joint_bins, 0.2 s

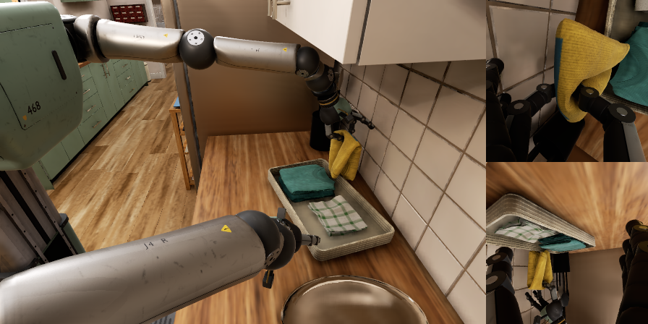R joints 75 47 -100 89 -29 13 -29, 612 -104 1035, 22 68 -70, -95 32 0, 126, tips 0 -76 145, 23 74 147, 0 74 147, -23 74 147. L joints 88 0 -134 14 -46 22 136, 869 229 1110, 50 8 -86, -85 -13 -51, 2, tips 0 12 144, 23 -78 145, 0 -7 146, -23 -78 145. Torso joints 921. Base. Camera 524 -529 1524, 0 84 -55, 100 -3 -4

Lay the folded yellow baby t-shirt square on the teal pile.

128 128 128 128 128 128 128 255 128 128 128 128 128 128 128 128 128 128 128 128 130 138 157 144 123 101 113 0 128 128 128 128 128 128 128 128 128 128 128 128 128 128 128 128
